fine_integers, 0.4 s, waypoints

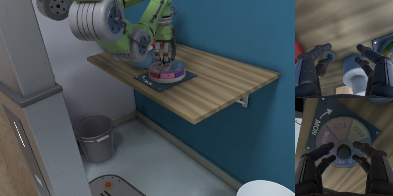R 439 -68 78, 0 0 -100, 94 35 0, 42, tips 19 -29 147, 18 29 147, -18 29 146, -18 -29 147. L 600 104 100, 0 0 -100, -57 -82 0, 57, tips 19 37 146, 18 -37 147, -18 -37 147, -18 36 147. Base. Camera -315 -739 463, 59 64 -49, 70 -71 -9
43926,-6820,7761,-17951,-25773,1,4242,1872,-2939,14683,1842,2904,14680,-1842,2886,14632,-1842,-2891,14654,60009,10358,9970,29982,-9290,-49,5719,1850,3665,14615,1842,-3654,14671,-1842,-3666,14681,-1842,3621,14684,0,0,0

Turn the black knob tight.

44424,-6935,7794,-5255,-30952,10,4260,1872,-2948,14680,1842,2918,14674,-1842,2901,14626,-1842,-2912,14651,60013,10362,9969,29980,-9290,-50,5696,1850,3600,14615,1842,-3659,14661,-1842,-3657,14687,-1842,3613,14690,11,4,4
